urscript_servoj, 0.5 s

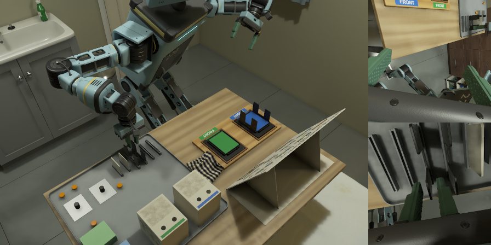R joints 110 116 -88 126 -91 82 25, 261 -538 67, 0 0 -100, -24 -97 0, 22. L joints 102 50 -47 123 -69 75 -138, 410 100 265, 0 -74 -68, -52 -58 63, 110. Torso joints 367. Base. Camera 971 -1123 1029, -43 57 -69, 82 57 -4
servoj([1.9220, 2.0165, -1.5372, 2.2030, -1.5859, 1.4309, 0.4358]) # right
rq_move(203) # right
servoj([1.7852, 0.8699, -0.8217, 2.1539, -1.1998, 1.3133, -2.4058]) # left
rq_move(0) # left
set_torso([0.367])
set_base([0.000, 0.000, 0.0000])

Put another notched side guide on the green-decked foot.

servoj([1.9202, 2.0119, -1.5740, 2.1999, -1.6096, 1.3967, 0.4384]) # right
servoj([1.7840, 0.8701, -0.8221, 2.1539, -1.2003, 1.3127, -2.4066]) # left
set_base([0.000, 0.000, -0.0002])
